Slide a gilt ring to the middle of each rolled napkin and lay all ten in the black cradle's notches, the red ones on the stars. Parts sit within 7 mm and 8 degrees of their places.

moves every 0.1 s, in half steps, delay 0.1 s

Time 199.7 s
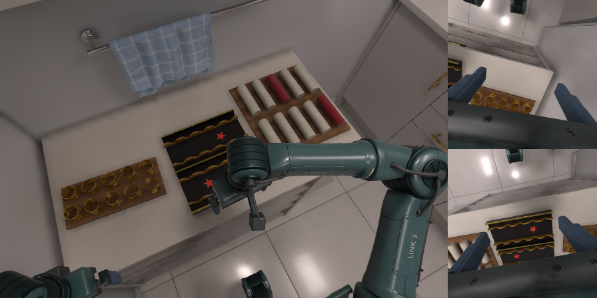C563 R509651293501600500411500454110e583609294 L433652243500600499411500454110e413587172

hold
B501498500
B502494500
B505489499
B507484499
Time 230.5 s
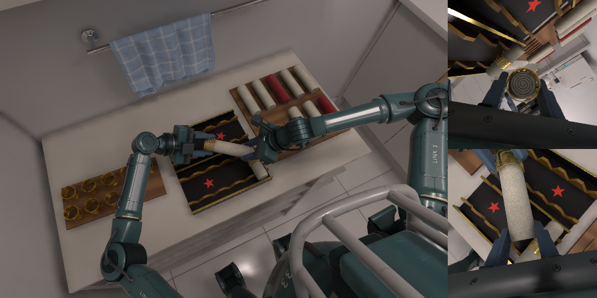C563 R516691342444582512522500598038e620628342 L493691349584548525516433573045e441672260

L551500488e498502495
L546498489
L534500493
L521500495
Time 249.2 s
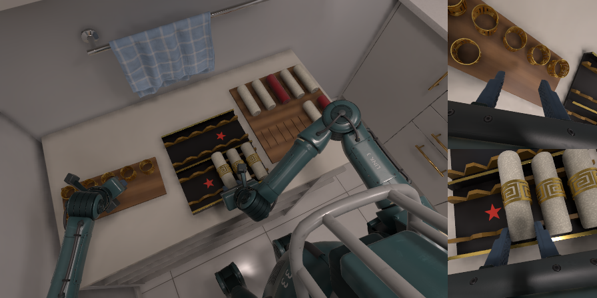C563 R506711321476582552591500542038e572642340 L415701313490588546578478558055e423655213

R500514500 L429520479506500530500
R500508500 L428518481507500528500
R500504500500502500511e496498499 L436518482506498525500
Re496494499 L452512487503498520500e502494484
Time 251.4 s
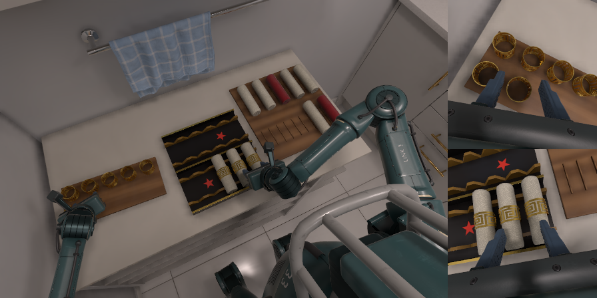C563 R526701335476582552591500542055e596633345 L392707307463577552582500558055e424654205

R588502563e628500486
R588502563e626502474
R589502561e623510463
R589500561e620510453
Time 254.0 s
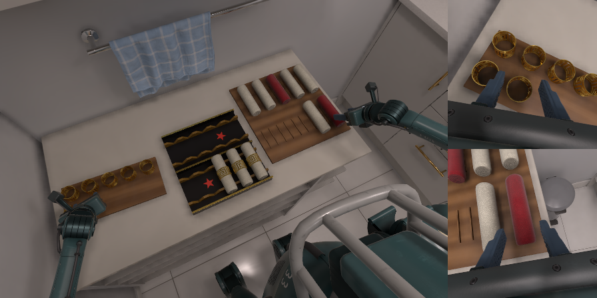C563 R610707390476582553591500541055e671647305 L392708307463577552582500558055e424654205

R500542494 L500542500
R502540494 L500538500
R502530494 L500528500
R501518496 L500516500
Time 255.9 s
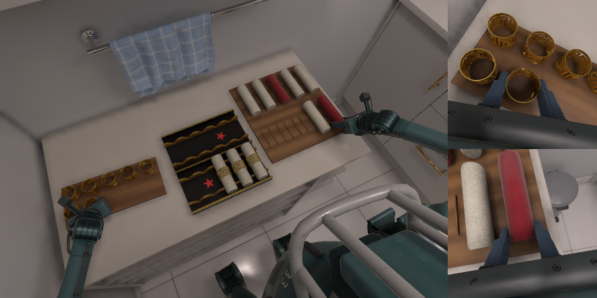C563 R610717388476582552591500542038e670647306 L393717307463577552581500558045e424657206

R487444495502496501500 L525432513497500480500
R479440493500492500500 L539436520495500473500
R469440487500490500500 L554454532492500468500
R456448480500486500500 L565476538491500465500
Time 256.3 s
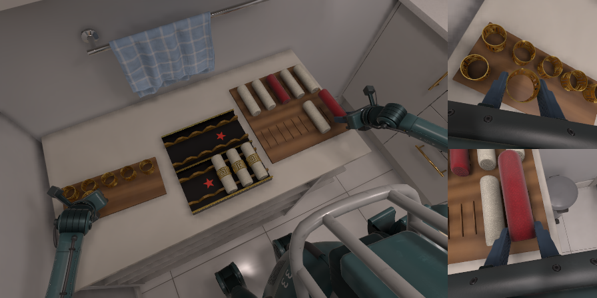C563 R608706387475582551589500545038e671647304 L398704309474582550581490558045e423654208

R440462472500482500500 L570490542492500463500
R425476465500480500500 L572492542492500463500
R417488460499478502500 L574494543492500463500e502502556
R413492459499476502500 L573494545492500463500
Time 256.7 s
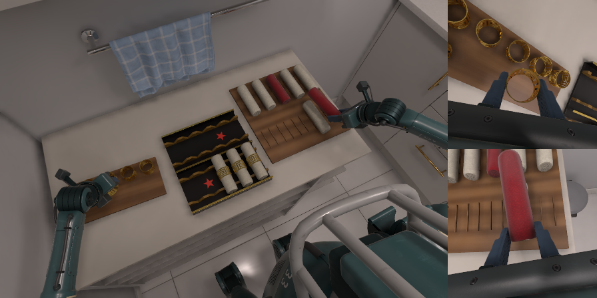C563 R595697381469582548583499556038e670645306 L413700318497589545576473559045e423655219

R411494458500474500500 L574494543492500463500
R411494458500474500500e469480544 L574494543494500464500e508508532
R409494457499476502500e464478547 L574492543494500464500e512510557
R411490458499476502500e460478547 L573490545492502463500
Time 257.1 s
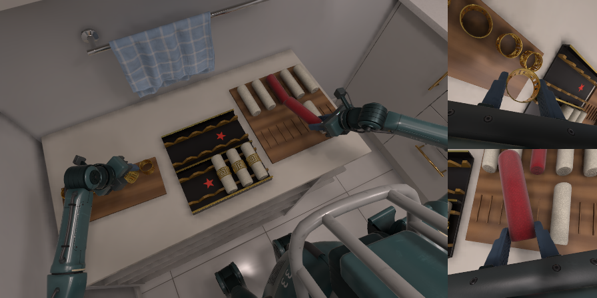C563 R576696372460582541571500570038e664643315 L429699327522589540566457561045e424656231

R412494454500474500500 L573492545492502463500
R413492457500476500500 L572492542492500463500
R413494457500476500500 L574490543492498463500
R413494457499476502500 L574490543492500463500
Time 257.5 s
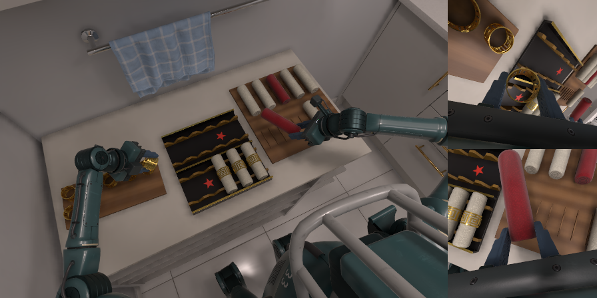C563 R557694363454582533558500582038e655638326 L445696337546582534553444564045e428659244

R413494457499476502500e436476543 L572488542492500463500
R412492456500476500500 L572488542492500463500
R413492459500476500500 L571488540494500464500
R415494457499476502500 L574488537494500464500e535516546
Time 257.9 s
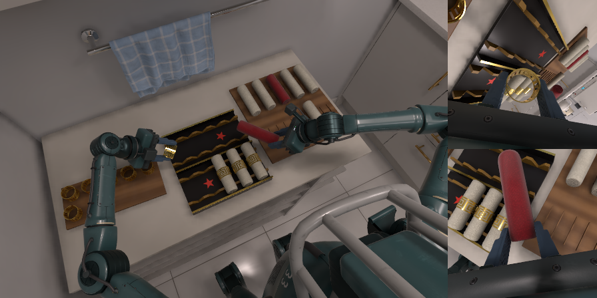C563 R538693353449582524542500591038e640634336 L460694346567569529536436568045e435663256

R421494459499476502500 L571490527492500468500e529514532
R429492462502478501500 L565492514493500472500
R447494475502486501500 L549494505497498480500
R469496485500492500500 L532496499498500487500
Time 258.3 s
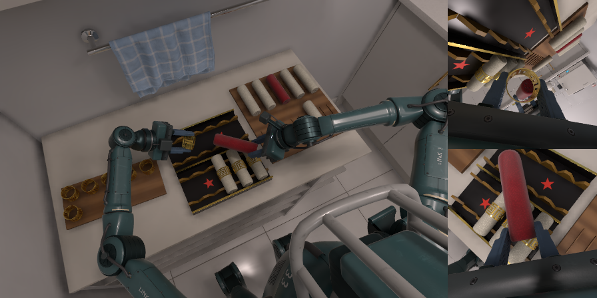C563 R521691345445582515525500597038e624631342 L475692352582552525520433572045e441667264

R487498493 L516498497
R496500499499498502500
R500500500
hold
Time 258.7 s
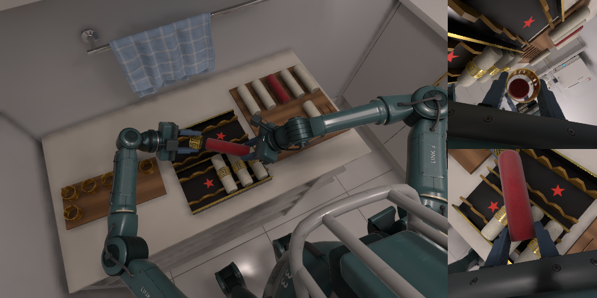C563 R516691342445582512522500598038e620631343 L480691352585547525516433572045e442669264

hold
L503500499
L507500498
L516500497
L523500495
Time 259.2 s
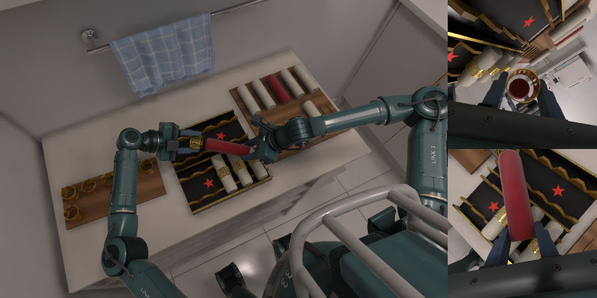C563 R516691342444582512522500598038e621632343 L480691352584547525517433572045e442669263

L530500494
L535500491
L542500489
L546500489
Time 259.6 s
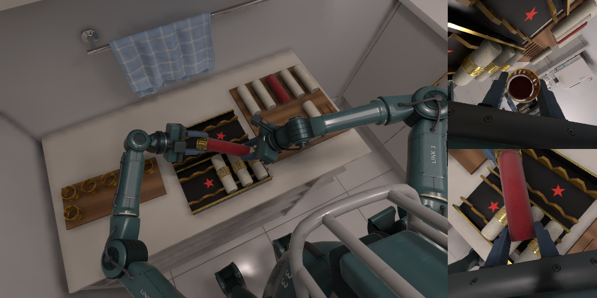C563 R516691342444582512522500598038e621632343 L487691350584547525516433572045e441671262

L550500490e496504492
L552500491
L550498490
L548498489
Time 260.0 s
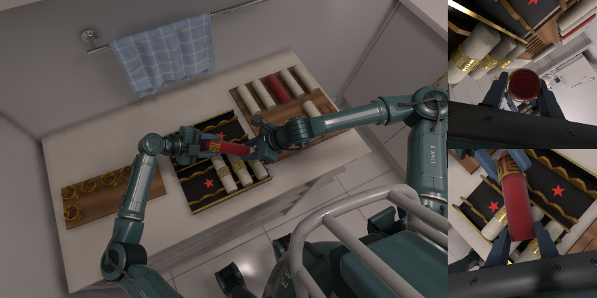C563 R516691342444582512522500598038e621632343 L497691348584548525517433572045e441673260

L534498493
L523500495
hold
L503500499500500500517
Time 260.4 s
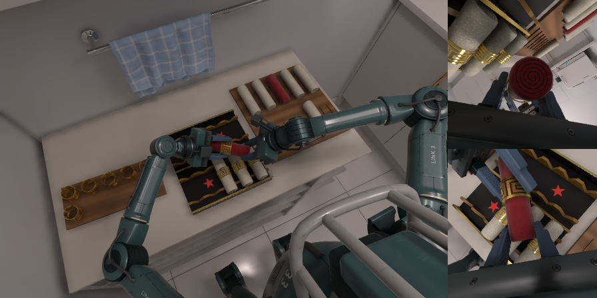C563 R516691342444582512522500598038e621632343 L505691346585547525516433572045e441674260

hold
L500500500
hold
hold
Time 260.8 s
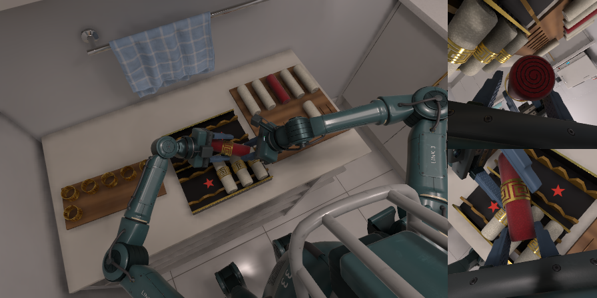C563 R516691342444582512522500598038e621632343 L505691346585547525516433572062e441674260

hold
L491494497499500502500
L475488491501498504500
R497500497500504500500 L452480485501498509500
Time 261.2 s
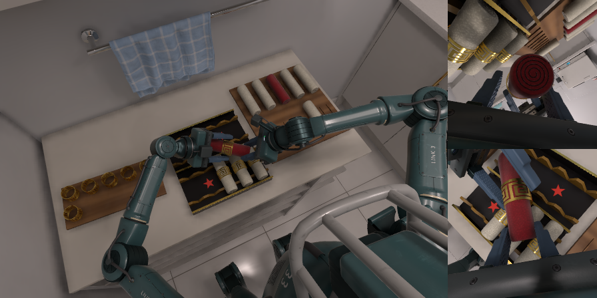C563 R516691343444582512522500598038e621632343 L504690346584548525517433573062e441674260

R492502493500508500500 L431476478502498513493e468468472
R484506484500514500500 L416484473503498522500e462458463
R479510476500522500500 L408496467503496529500
R475512470500528500500e442494507 L403508463503496535500
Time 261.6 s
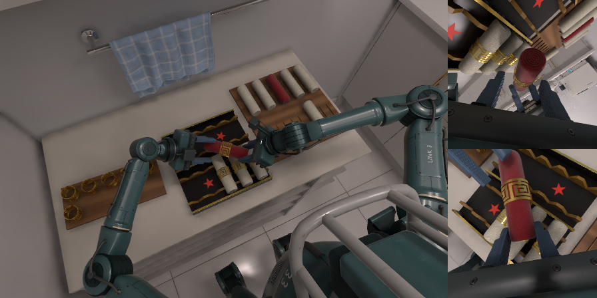C563 R514692340446582517530500595038e618631344 L489687341576558527524435572055e435667254

R471512467500532500500e434494506 L401514461502496537500
R470512466500534500500e427496504 L401518461502496537500
R470512466500536500500e421504502 L400518460504496537500
R471510467500534500500e420506497 L401516461504494537500
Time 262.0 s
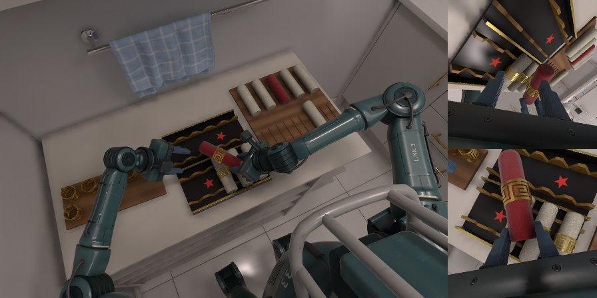C563 R508695333452582530552500585038e604631345 L468690332557576531538442572055e428661243

R471512467500534500500 L401514461503494539500
R472514467499534502500 L400516460501496539500
R470514464499534502500 L399514460502496537500
R470514464500534500500 L399514460504494537500
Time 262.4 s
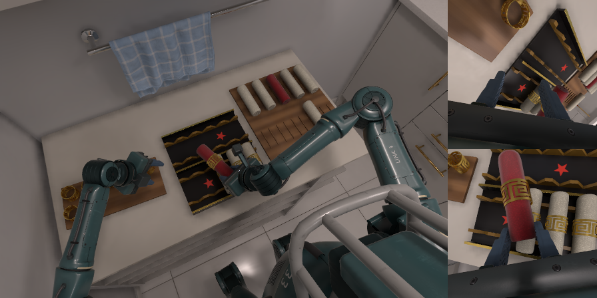C563 R502698326461582541572500569038e586633344 L446693324533588535551453572055e424657232

R470514464500534500500 L400512458504494537500
R472518465500532500500 L405512462503496535500
R473520467500528500500e428514468 L418510469501496532500e496486464
R480516474500520500500 L440508477500496523500
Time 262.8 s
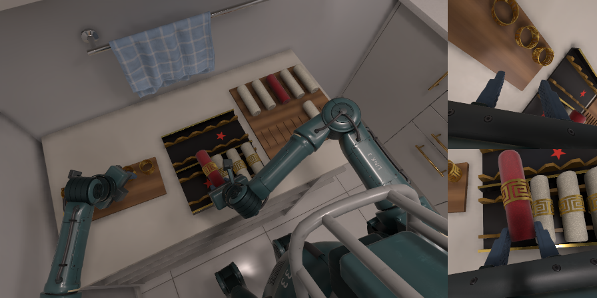C563 R495701318472582549587500549038e569636338 L425696316507592538559465573055e423654221

R489510483502512501500 L463502485502498513500
R496506492 L484502492500500506500
hold
R500500500500500500500
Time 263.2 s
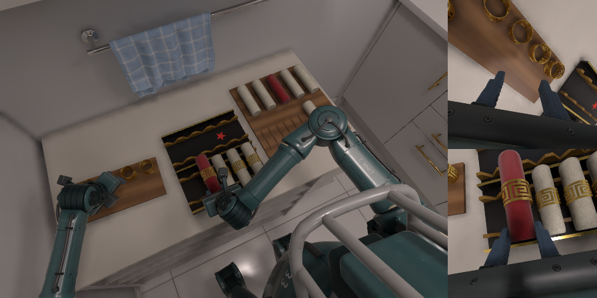C563 R493703315476582552591500542038e561638334 L418697313498592538561471573055e422653217

hold
R500500500 L498500499
R500508500 L488502498501498504500
R498518499 L473506493502498511500
R498530499 L450514485502498518500
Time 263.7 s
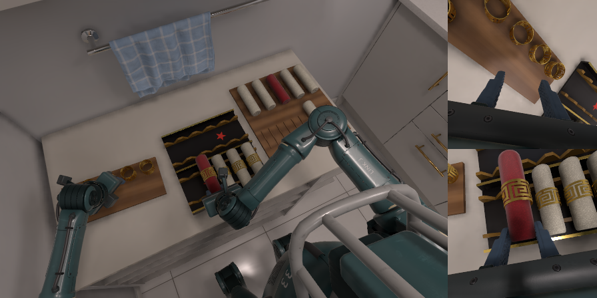C563 R493704315476582552591500542038e561639334 L417697313497592539561471574055e422653217

R499538497 L431518478502496524500
R501538498 L419520476503496529500
R501534498 L416520474502496530500
R500524500 L414520474502496530500
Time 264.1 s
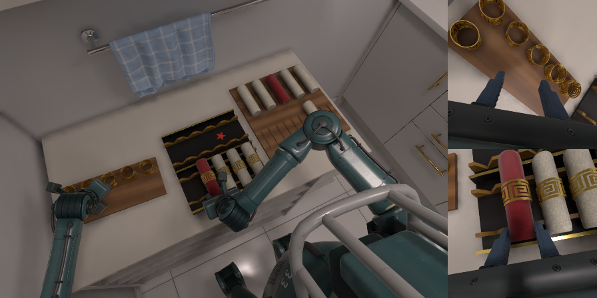C563 R493711315476582552591500542038e560643334 L404700309481590540564480574055e423653212

R500516500 L414520472504496531500
R500506500 L418518473504496531500
R500502500500502500510 L424516475503496529500
L445512483501498522500
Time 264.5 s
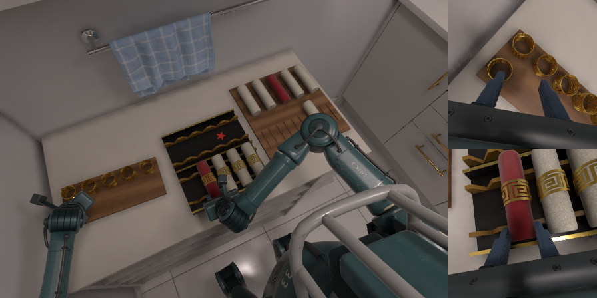C563 R493715315476582552591500542038e559645333 L385705303460582541565493576055e423654207

R500502500 L465506490502498513500
L483502494500498506500
hold
hold
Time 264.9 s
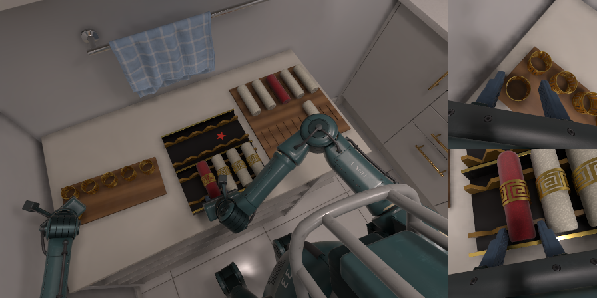C563 R493715315477582552591500541048e559646333 L377707300451577541564500577055e423654206

hold
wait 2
R500492500
R500482500
R502462501
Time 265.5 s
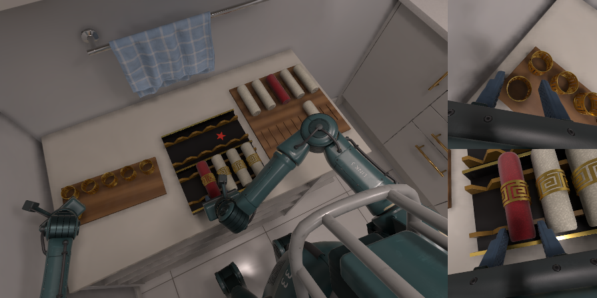C563 R493714315476582552591500541048e559645333 L377707300451577541564500577055e423654206

R507446505500500500506
R522444516
R539454529e548462526
R559472542e569466533
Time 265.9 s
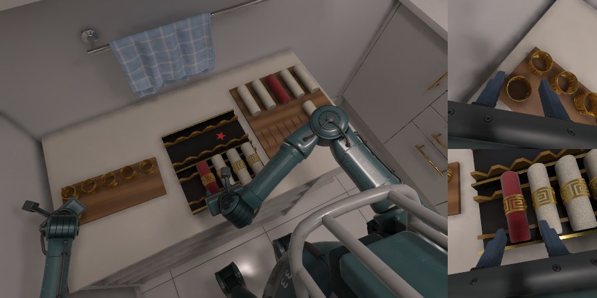C563 R496704317476582552591500542054e563640335 L377707300451577541564500577055e423654206

R578490551
R586500556
R588502558
R587502560
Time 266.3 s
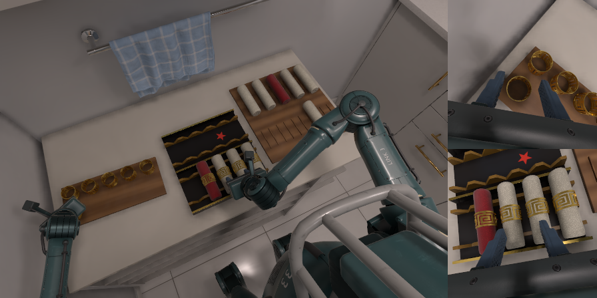C563 R513701328476582552591500542054e580635343 L377707300451577541564500577055e423654206

R588502558e618492514
R589502559e620490502
R588502558e622494492 Le501494503
R588502558e622500484
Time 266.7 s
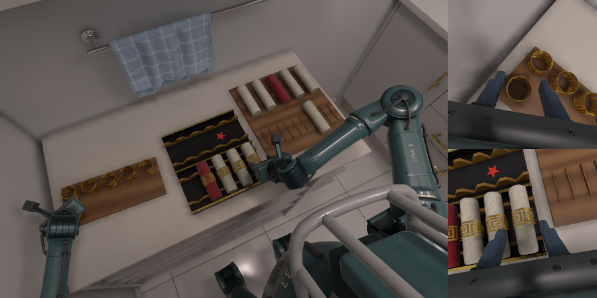C563 R532702341476582552591500542054e606634345 L377707300451577541564500577055e423654206

R587502560e622504473
R589502561e620508462
R588502558e610510454
R588502558e606512446
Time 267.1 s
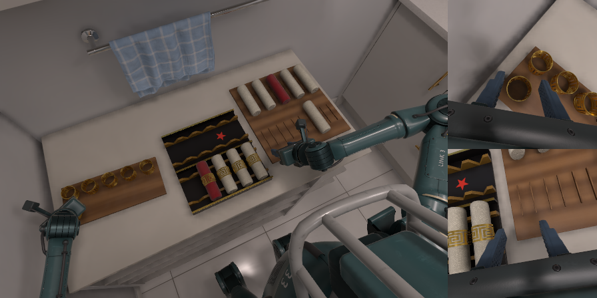C563 R551702354476582552591500542054e632635340 L377707300451577541564500577055e423654206

R587502560e593516442
R587502560e583520438
R589502561502500501500e578522434
R589502561
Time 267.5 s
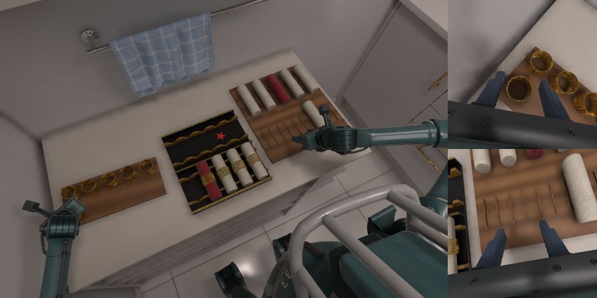C563 R570703367476582552591500542054e653638327 L377707300451577541564500577055e423654206

R588504558
R580508556
R572510549
R553508536
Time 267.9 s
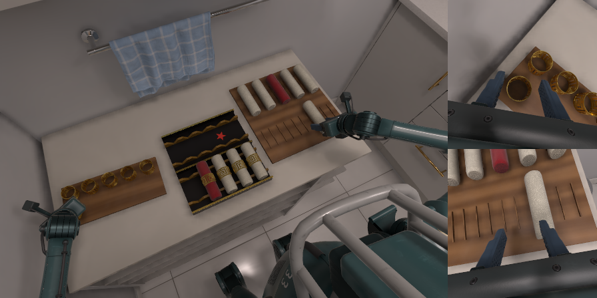C563 R588704379476582552591501542054e665643315 L377707300451577541564500577055e423653206

R531506521
R514504509
R505502504
hold
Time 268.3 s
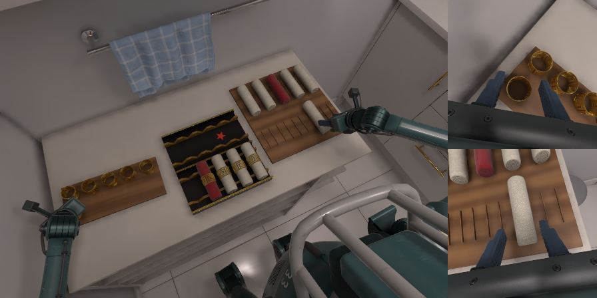C563 R594705383476582552591501542054e667644311 L377707300451577541564500577055e423653206

hold
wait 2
R498500499
hold
hold
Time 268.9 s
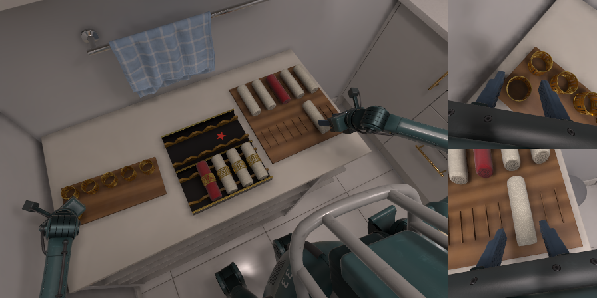C563 R594705383476582552591500542054e667644311 L377707300451577541564500577055e423653206

hold
R501506498 L500508500
R502516494 L499518502
R503530492 L499532502
R505540493 L501540503502500501500
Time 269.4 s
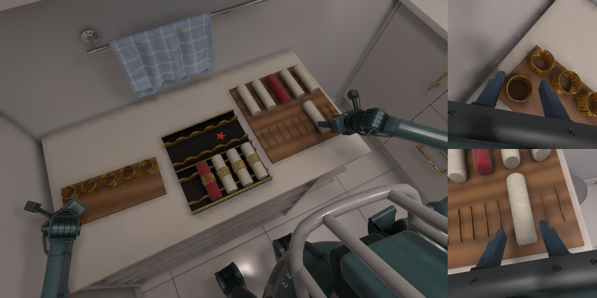C563 R594708382476582552591500542054e667644311 L377709300451577541564500577055e423654207

R505542493 L502542501
R502538494 L500536500
R501528496 L500528500
R501516496 L500518500
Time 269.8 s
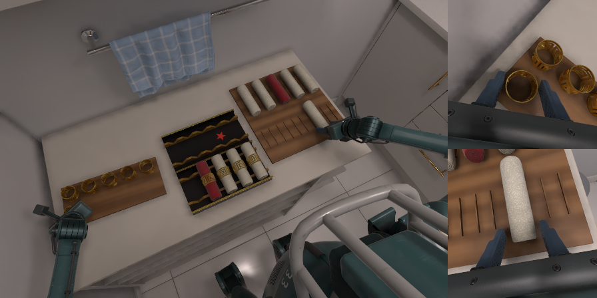C563 R595716381476582552591500542054e667645312 L377717300450576541564500577055e423656208

R501508498
L500502500
R500500500
R500500500500500500473 L500500500500500500479
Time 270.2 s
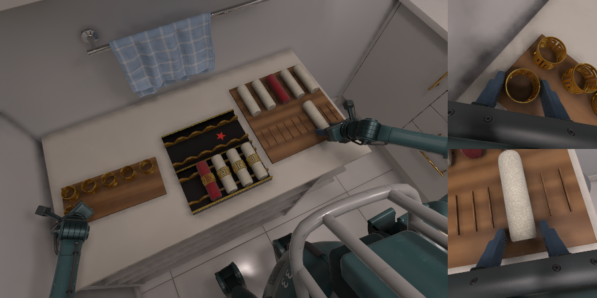C563 R595718381476582552591500542054e666645313 L377719301450576541564500577055e424657208

hold
L500500500
hold
hold
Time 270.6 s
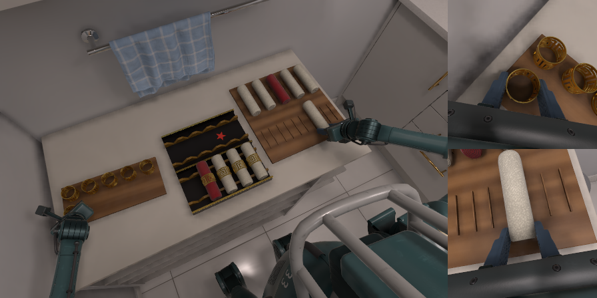C563 R595718381476582552591500542038e666645313 L377719300450576541564500577045e424657208

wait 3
R500496500 L502492501
R500488500 L502482501
R500476500 L506458502
R498468499 L513438507
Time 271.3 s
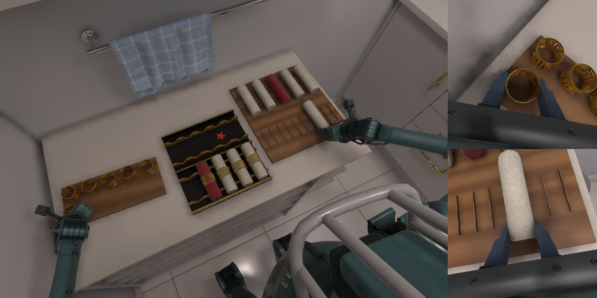C563 R595717381476582552591500542038e666645312 L377717301450576541564500577045e423656208

R494458498500498500500 L524428515499500496500
R489450496501494498500 L541436523498502489500
R483446494500492500500 L556456533497504478500
R478446490500492500500 L568476541498504470500
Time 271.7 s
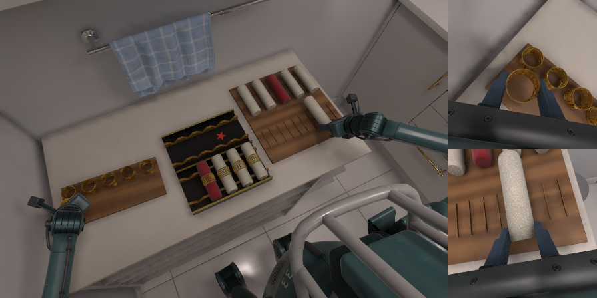C563 R594708380475582552590500544038e668645310 L382704303453578541564498577045e423653208

R469454487502490501500 L575488546497504465500
R456464480502484501500 L580496545496504464500
R445476474500480500500 L580498545496504463500
R435486468500478500500 L581498546498506463500
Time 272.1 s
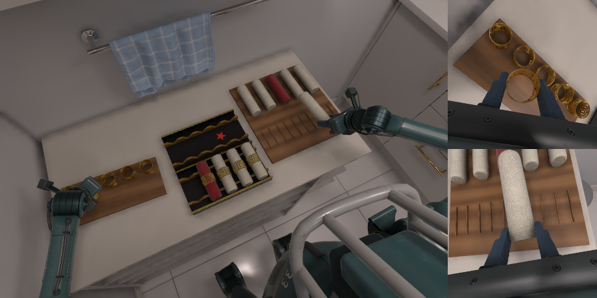C563 R587698377471582550586500551038e667644311 L398700313475588540564484575045e423654216

R429492466500478500500 L580494545498506463500
R427494466499476502500 L581494546496504463500e505502553
R429494466499476502500e468480537 L581494546496504463500e505500551
R430494465500476500500 L582494544496506463500
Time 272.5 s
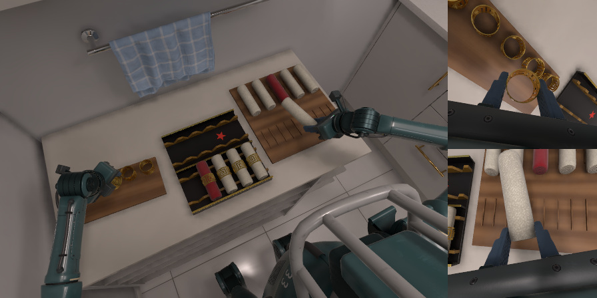C563 R572696370463582544576500565038e662642318 L416699322502592538560468573045e423655227

R428492464500476500500 L580494543498506463500
R428494464500476500500 L581492546499504461500
R429494466500478500500 L581492546497504461500
R430494465499478502500 L580492543496504463500
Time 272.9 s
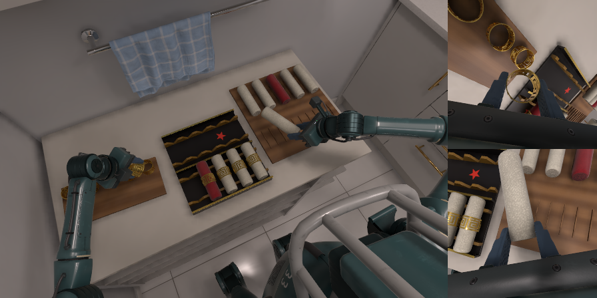C563 R557694363456582536563500577038e654637326 L433697332529589536552454572045e426658238

R430494465499476502500e450480533 L578490543497506465500
R430492465500476500500 L580490545498506463500
R430492465500476500500 L580490545496504463500
R430494465499476502500 L580490543496504463500e533514552
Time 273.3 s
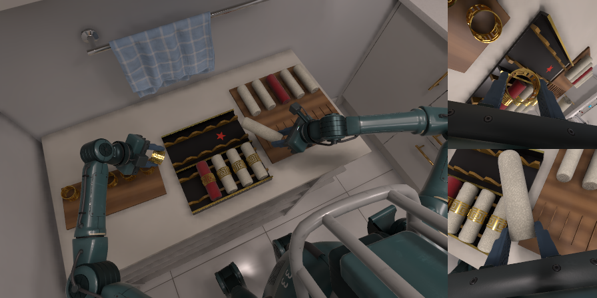C563 R541693355450582528549500587038e642634334 L450695342554578532540443571045e431662250

R430494465501476503500 L581488541498504463500e533514550
R430492465502478501500 L578488538498504463500e535518544
R435494468500478500500 L574490526497504467500
R442494471500480500500 L567492513497504471500
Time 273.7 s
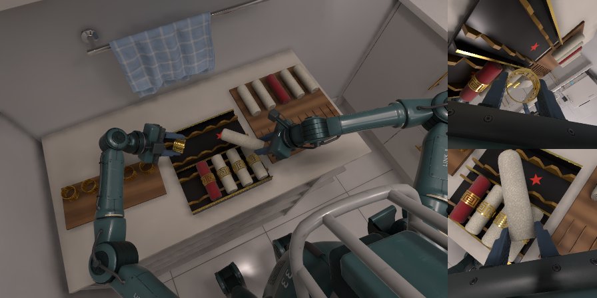C563 R526692347446582519533500594038e629631340 L468693351574561528526436572045e439665261

R459496479499486502500 L552494503499502478500
R475498487499492502500 L533496497500502487500
R489498494 L516498497
L504498499501500498500
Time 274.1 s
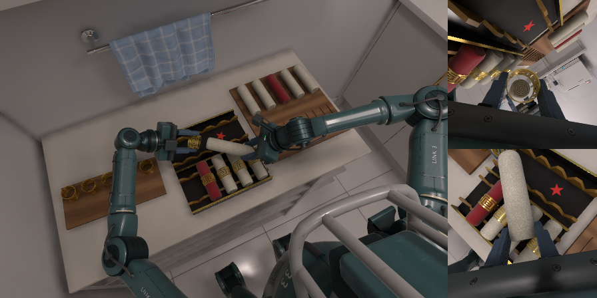C563 R517691343444582512522500597038e621631343 L479692352584549526517433572045e442670263

L500500500
hold
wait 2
L503500499
L507500498
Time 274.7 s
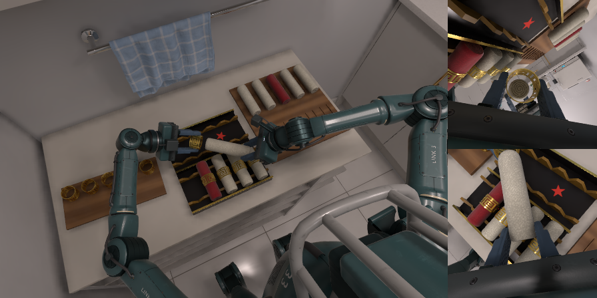C563 R516691342444582512522500598038e620631343 L480691352584548526516433572045e442670263

L516500497
L523500495
L530498494
L536498494
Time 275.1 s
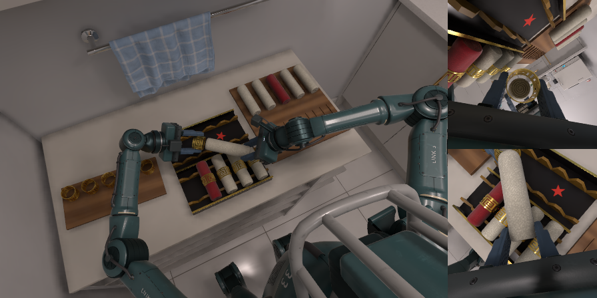C563 R516691342444582512522500598038e620631343 L483691351584548526516433572045e442671262

L541500491
L546500489e495504490
L549500488
L550498490
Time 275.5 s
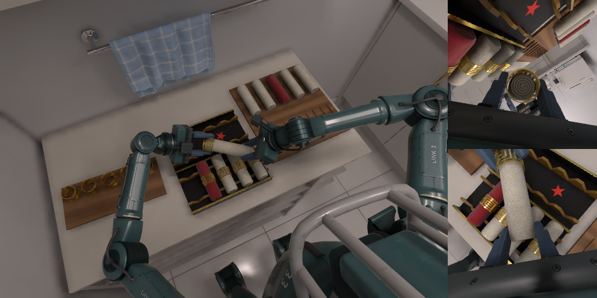C563 R516691342444582512522500598038e621631343 L492691349584548525516433572045e441673261

L550500490
L546500491
L535500491
L523498495
